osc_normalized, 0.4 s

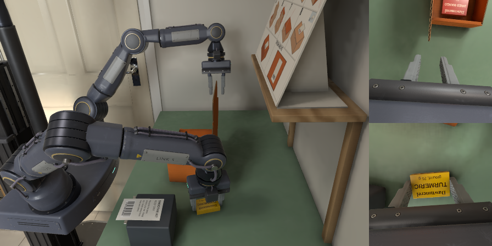R 576 -163 17, -9 24 -97, 94 34 0, 69. L 586 268 201, 1 -22 -98, -100 0 -1, 36. Base. Camera 647 -762 603, -17 87 -46, 99 16 -7

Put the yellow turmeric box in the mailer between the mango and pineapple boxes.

[-0.034, -0.035, 0.336, 0.011, -0.002, -0.028, -0.20, 0.000, 0.000, 0.000, 0.000, 0.000, 0.000, 0.35, 0.000, 0.000, 0.000]
